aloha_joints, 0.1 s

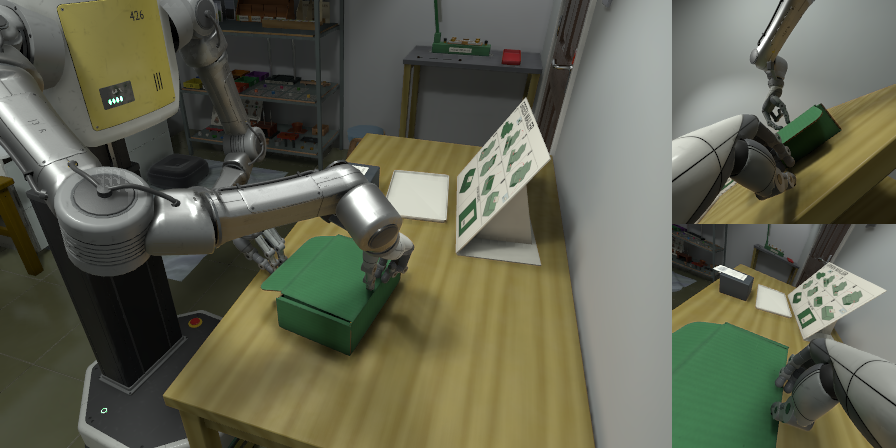R joints 61 30 -66 80 88 -55 -21, 648 8 851, -17 1 -99, 24 97 -3, 21, tips 16 32 134, 25 69 135, 7 69 135, -11 44 71. L joints 3 23 -76 104 -71 -73 95, 405 19 791, 64 -3 -77, -77 3 -64, 8, tips 17 -39 134, 26 -63 135, 7 -63 136, -11 -44 72. Torso joints 768. Base. Camera 875 -633 1403, -37 76 -54, 90 44 0
[0.045, 0.407, -1.321, 1.812, -1.234, -1.266, 1.651, 0.08, 0.017, -0.039, 0.134, 0.026, -0.063, 0.135, 0.007, -0.063, 0.136, -0.011, -0.044, 0.072, 1.064, 0.515, -1.155, 1.403, 1.538, -0.954, -0.358, 0.20, 0.016, 0.032, 0.134, 0.025, 0.069, 0.135, 0.007, 0.069, 0.135, -0.011, 0.044, 0.071, 0.768, 0.000, 0.000, 0.000]

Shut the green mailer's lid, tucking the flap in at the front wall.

[0.046, 0.407, -1.321, 1.815, -1.230, -1.264, 1.648, 0.08, 0.017, -0.039, 0.134, 0.026, -0.063, 0.136, 0.007, -0.063, 0.136, -0.011, -0.043, 0.071, 1.055, 0.513, -1.158, 1.398, 1.535, -0.947, -0.362, 0.23, 0.016, 0.030, 0.134, 0.026, 0.072, 0.136, 0.007, 0.070, 0.135, -0.011, 0.044, 0.071, 0.767, 0.000, 0.000, 0.000]
